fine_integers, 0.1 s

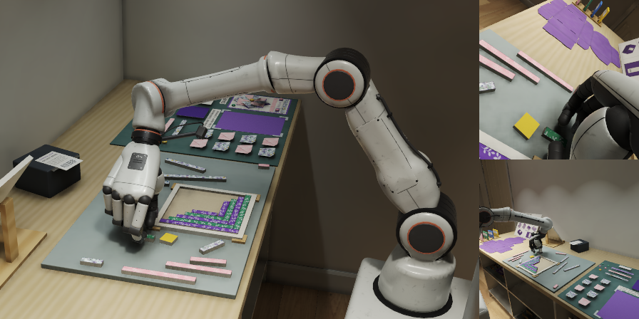R 631 154 26, 0 -1 -100, -12 99 0, 14, tips 24 41 155, 25 91 157, 9 62 105, -14 57 94, -30 55 85. Base. Camera 101 1226 782, 26 -86 -43, -95 -32 6
63109,15418,2569,1946,-31309,76,1384,2405,4128,15519,2495,9118,15690,878,6166,10492,-1383,5710,9360,-3044,5533,8469,0,0,0

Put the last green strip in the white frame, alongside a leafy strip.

63061,15431,2275,1942,-31312,68,712,2405,4628,15519,2495,8618,15690,871,6172,10511,-1388,5702,9365,-3019,5545,8467,1,-8,-1
